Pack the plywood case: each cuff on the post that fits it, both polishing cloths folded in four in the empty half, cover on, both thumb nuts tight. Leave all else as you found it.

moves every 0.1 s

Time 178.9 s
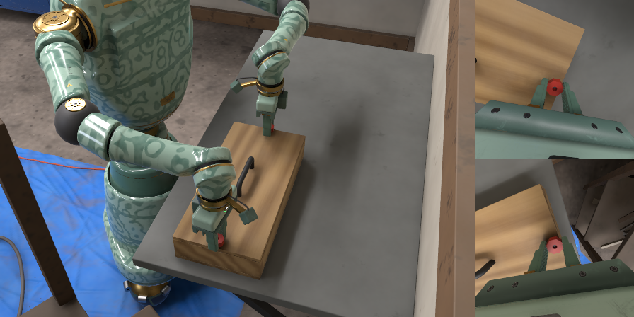C543 R485716421500600499448499415028e418655449 L516716514500600500534500594028e536663585

R499500502501558501500 L499500500500558500500
R499500502501558500500 L499500500500558500500
R499500502501557500500 L499500500500558500500
R499500502501557500500e503489500 L499500500500558500500
R499500502500558500500 L499500500500558500500
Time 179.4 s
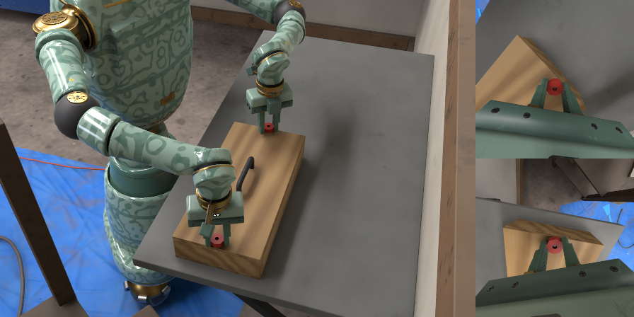C543 R484716421500600500400500502028e418652449 L516716514500600500598500518028e534671584

R499500502500558500500 L499500500500558500500
R499500502500558500500 L499500500500558500500e493516497
R500499502500557500500 L499500500500558500500
R500499502500553500500 L499500500500554500500
R500499502500535500500 L499500500500535500500
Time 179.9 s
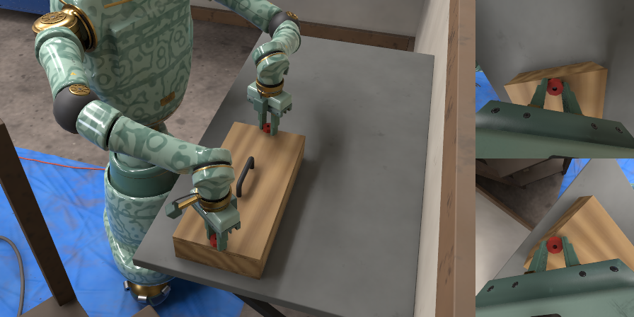C543 R484716421500600500441500581028e419648449 L516716514500600500574499433028e530679584

L499500500500514500500
hold
hold
R500499502501499500514 L499500500500500500514
hold
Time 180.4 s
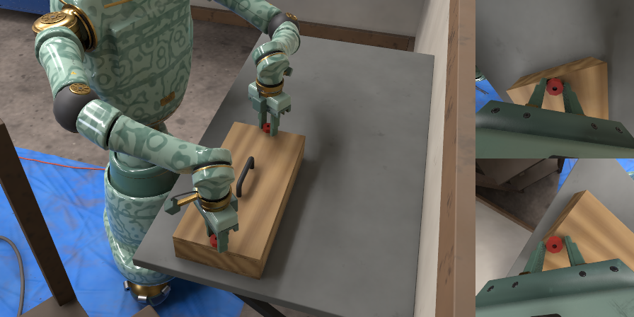C543 R485715421500600500451500587042e419647449 L516716514500600499565499424042e530680584

hold
hold
R500501500500497500500 L500501501500496500500
R499501500500478500500 L500501501500478500500
R499501501500458500500 L500501501500458500500
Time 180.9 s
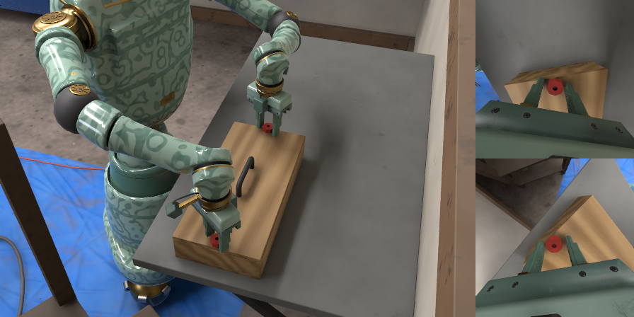C543 R484715421500600501434500575042e419648449 L516716514500600500579500439042e531679584

R499501500500448500500 L500501500500448500500
R500501500500447500500e499503500 L500500500500447500500e505487501
R500500500500446499500 L500500501500446500500
R500500501500446499500 L499501501500446500500
R499501501500446500500 L499501500500446500500
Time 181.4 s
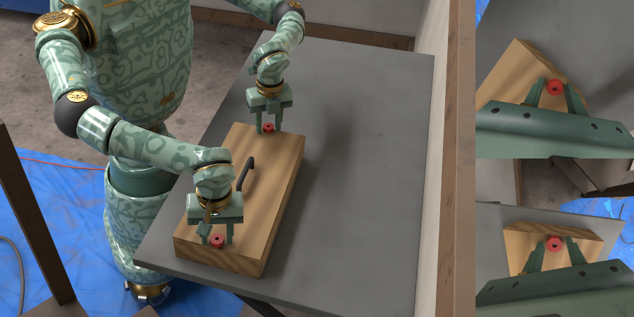C543 R484715421500600500401500487042e418651449 L516716514500600500595500532042e534672584

R499501500500446500500 L499501500500446500500
R500501500500446500500 L500500500500446500500
R500501500500446499500 L500500501500446500500
R500501500500446499500e499503500 L500500501500446500500
R499500500500446500500 L500500500500446500500
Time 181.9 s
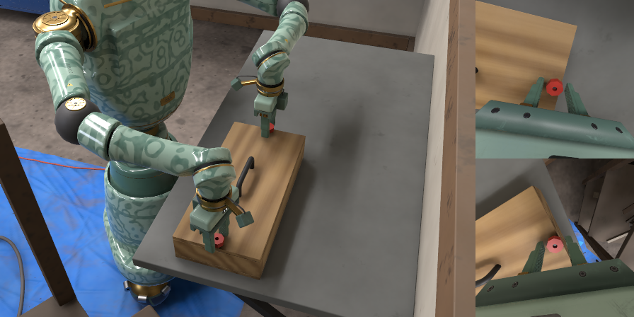C543 R484715421500600500455500411042e418655449 L516716514500600500527500596042e536664584

R499500501500446500500 L500500500500446500500
R500501501500446500500 L499501500500446500500
R500501500500446499500 L499501500500446500500e501488499
R500501500500446499500 L499500500500446500500
R499500500500447499500 L500500501500447500500
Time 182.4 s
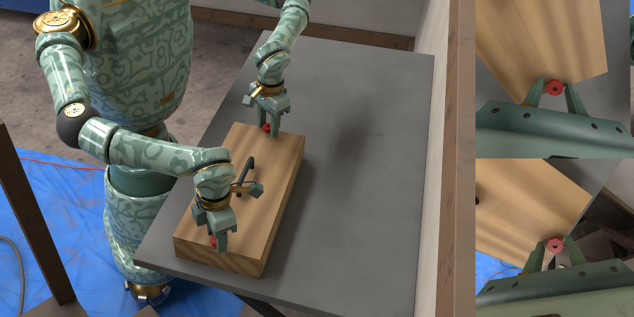C543 R485715421500600500549500413042e418658449 L516716514500600500434500575042e536657584

R499501501500446500500 L500501501500446500500
R500501500500446500500 L500501500500446500500
R500501500500446500500e499502501 L499500500500446500500
R500500500500446499500 L499500500500446500500
R500500501500446499500 L499500501500446500500
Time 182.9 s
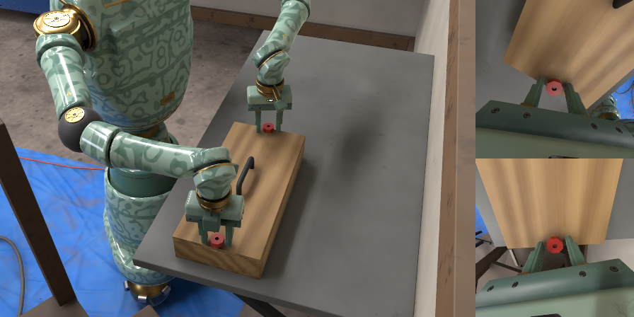C543 R484715421500600500600500493042e418661450 L516716514500600500401500487042e536650583

R500501501500446499500 L500500501500446500500
R500501501500446500500 L500501500500446500500
R499501500500446500500 L499501500500446500500
R499501500500446499500 L499500500500446500500
R499501500500446499500 L499500500500447500500
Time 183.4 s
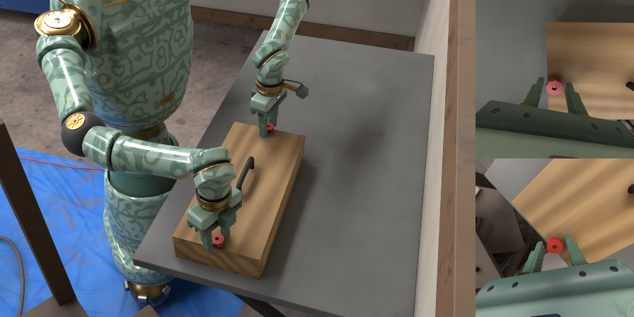C543 R484716421500600501569500573042e418665450 L516716514500600500447500415042e535641581

R500500500500450499500e500501500 L500500500500450500500
R500501501500468500500 L500501501500468500500
R500501501500488500500 L500501501500488500500
hold
R500500500500500500478 L499500500499500500478
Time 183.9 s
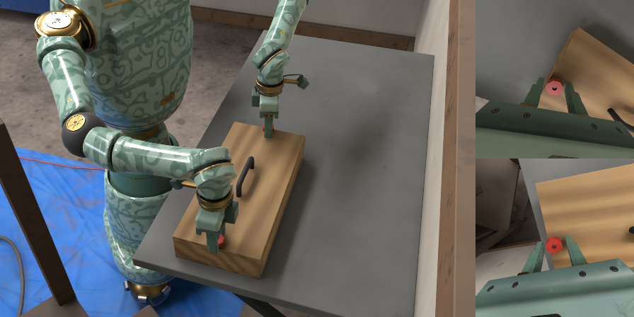C543 R484716421500600500527500596042e418665451 L516716514500600500492500400040e534637580

hold
hold
hold
R500501501500504500500 L499501500500504500500
R500501501500522500500 L499501500500522500500
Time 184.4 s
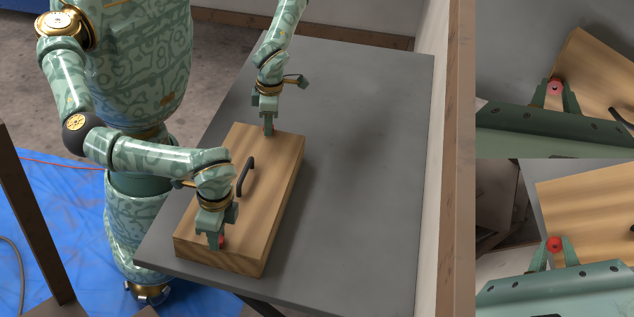C543 R484715421500600500532500595028e419665451 L516716514500600500487500401028e534638581

R500501501500542500500 L499501500500542501500
R500501501500553500500 L499501500500553501500
R500501501500555500500 L499501500500556500500
R500501501500555500500 L499501500500556500500
R500501501500555501500 L499501500500555501500
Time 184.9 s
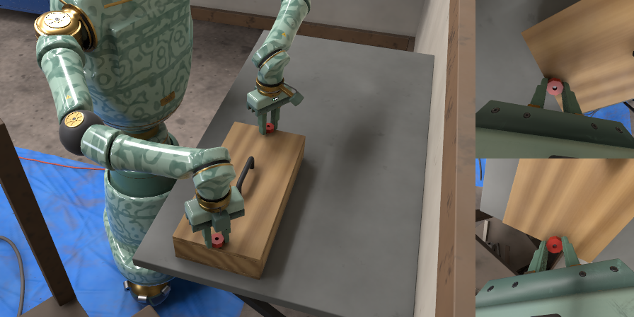C543 R484715421501600500596499529028e418663450 L516716514500600500412500452028e536645583

R500501501500555501500 L499501500500555501500
R500501501500555501500e500490499 L499501500500556500500
R499500501500554501500 L499501500500555500500
R499500501500554501500 L499501500500555501500
R499500501500555501500 L499501500500556501500
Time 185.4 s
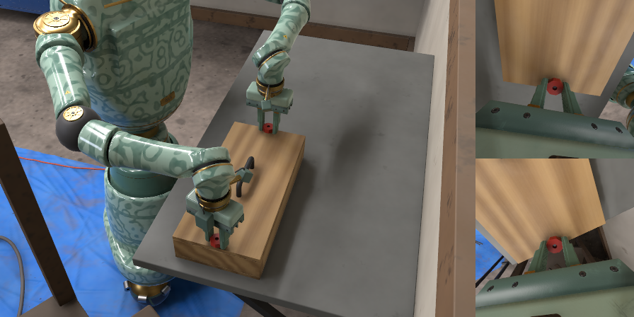C543 R485716421501600500577499436028e417660449 L516716514500600500412500547028e537653584

R499500501500555501500 L499501500500556500500
R499500501500555501500 L499501500500555500500
R499500501501555501500 L499501500500555500500
R499500501501555501500 L499501500500556500500
R499500501501555501500e503490500 L499501500501556500490
